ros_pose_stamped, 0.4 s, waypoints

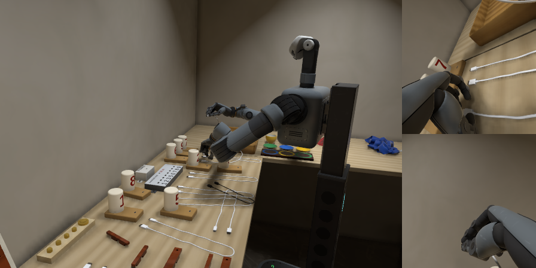R 592 -106 261, 33 87 -36, 82 -7 57, 0, tips 18 41 123, 24 51 124, 6 55 125, -13 42 57. L 554 -18 23, 13 13 -98, -84 54 -4, 14, tips 17 -26 107, 26 -67 109, 6 -44 75, -13 -40 67. Base. Camera -222 1423 607, 48 -84 -26, -86 -50 3
right_pose: {position: {x: 0.5920, y: -0.1059, z: 0.2606}, orientation: {x: -0.491, y: -0.664, z: -0.542, w: 0.156}}
right_gripper: {position: 0.0000}
right_thumb: {thumb_x: 0.0176, thumb_y: 0.0415, thumb_z: 0.1234}
right_index: {index_x: 0.0238, index_y: 0.0506, index_z: 0.1243}
right_middle: {middle_x: 0.0056, middle_y: 0.0551, middle_z: 0.1252}
right_ring: {ring_x: -0.0135, ring_y: 0.0422, ring_z: 0.0569}
left_pose: {position: {x: 0.5540, y: -0.0181, z: 0.0234}, orientation: {x: -0.480, y: 0.872, z: 0.027, w: 0.090}}
left_gripper: {position: 0.0135}
left_thumb: {thumb_x: 0.0172, thumb_y: -0.0257, thumb_z: 0.1074}
left_index: {index_x: 0.0258, index_y: -0.0673, index_z: 0.1089}
left_middle: {middle_x: 0.0056, middle_y: -0.0441, middle_z: 0.0747}
left_ring: {ring_x: -0.0131, ring_y: -0.0399, ring_z: 0.0667}
base: {forward: 0.0000, left: 0.0000, turn_left: 0.000}

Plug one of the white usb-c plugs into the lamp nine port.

right_pose: {position: {x: 0.5920, y: -0.1055, z: 0.2607}, orientation: {x: -0.491, y: -0.664, z: -0.542, w: 0.156}}
right_thumb: {thumb_x: 0.0210, thumb_y: 0.0716, thumb_z: 0.1075}
right_index: {index_x: 0.0231, index_y: 0.0357, index_z: 0.1167}
right_middle: {middle_x: 0.0056, middle_y: 0.0384, middle_z: 0.1159}
right_ring: {ring_x: -0.0132, ring_y: 0.0414, ring_z: 0.0573}
left_pose: {position: {x: 0.5931, y: 0.0131, z: 0.0384}, orientation: {x: -0.345, y: 0.939, z: -0.002, w: -0.001}}
left_gripper: {position: 0.0140}
left_thumb: {thumb_x: 0.0173, thumb_y: -0.0254, thumb_z: 0.1074}
left_index: {index_x: 0.0254, index_y: -0.0675, index_z: 0.1089}
left_middle: {middle_x: 0.0056, middle_y: -0.0440, middle_z: 0.0743}
left_ring: {ring_x: -0.0133, ring_y: -0.0404, ring_z: 0.0666}
